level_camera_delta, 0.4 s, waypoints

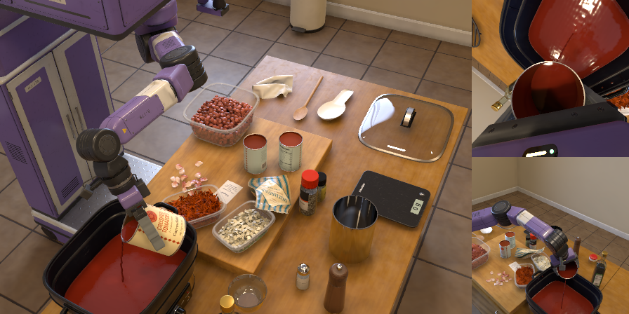R -242 1047 833, 36 90 -25, -38 38 84, 101. Camera 1329, -3 69 72, 100 4 0

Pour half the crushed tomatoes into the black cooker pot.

R495491499496500533490
